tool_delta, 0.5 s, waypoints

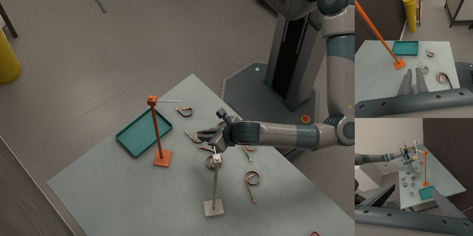R -241 1170 1123, 46 61 -64, -89 27 -38, 128. L 27 1499 768, -51 78 37, 59 0 81, 14. Camera 2474, -4 87 49, 100 5 0

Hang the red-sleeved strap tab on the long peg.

R500500500 L443522600525500470510
